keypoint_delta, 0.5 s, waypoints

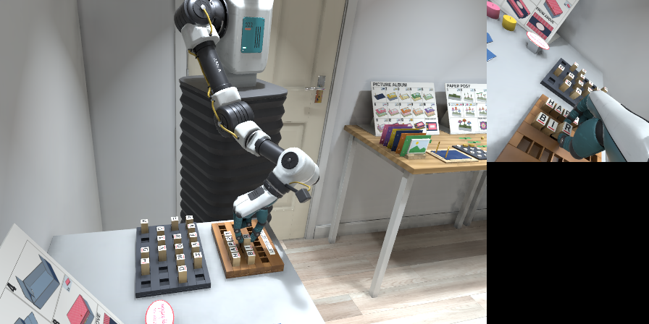R 47 532 719, -4 100 -1, -97 -4 -25, 5, tips 15 33 124, 16 61 125, 7 45 63, -10 42 56, -22 42 51. Base. Camera 578, 3 41 91, 100 -7 0

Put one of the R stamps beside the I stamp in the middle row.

R500513501496499498505500500t501511497i502489497m500500500r500500501l500500500 B500500500
